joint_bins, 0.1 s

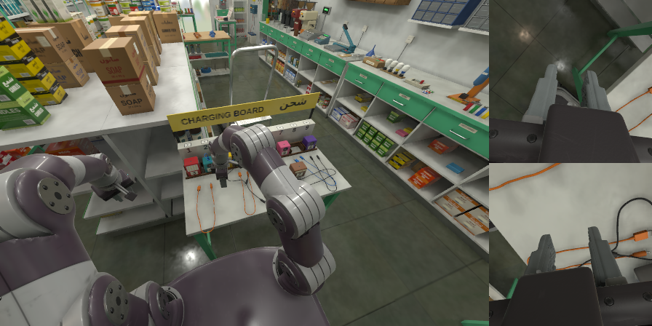R joints -17 31 28 76 1 46 -62, 491 -58 126, -1 1 -100, 98 -21 -1, 40. L joints 15 0 36 93 -11 34 27, 460 323 233, 26 18 -95, 56 -83 -1, 31. Torso joints 701. Base. Camera 18 -21 775, 64 -19 -74, -29 -96 0

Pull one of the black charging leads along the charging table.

135 142 123 114 130 133 124 110 128 128 128 128 128 128 128 84 128 128 128 128
